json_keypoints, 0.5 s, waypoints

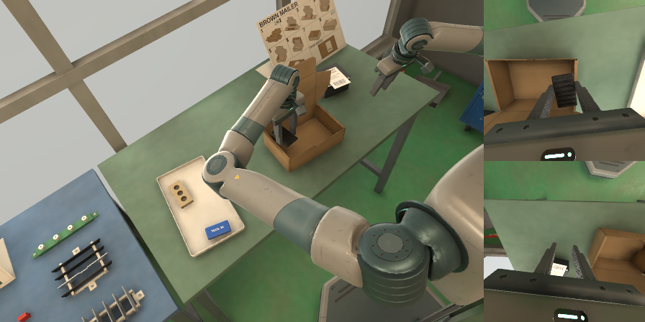R 569 -293 1031, 26 0 -97, 0 100 0, 40. L 627 65 975, -1 1 -100, -14 99 1, 53. Base. Camera 21 477 1869, 55 -21 -81, -51 -85 -13
{"right": {"points": [537.9, -293.3, 1147.1, 569.1, -323.1, 1031.2, 568.9, -263.5, 1031.2]}, "left": {"points": [628.3, 64.3, 1095.0, 622.5, 101.2, 975.2, 632.5, 28.7, 974.8]}, "base": [0.0, 0.0, 0.000]}

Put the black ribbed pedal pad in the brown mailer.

{"right": {"points": [537.8, -293.9, 1146.8, 569.1, -323.6, 1030.9, 568.8, -264.0, 1030.9]}, "left": {"points": [640.3, -29.1, 1090.6, 640.3, 2.1, 970.5, 640.1, -61.2, 970.7]}, "base": [0.2, -0.1, 0.000]}
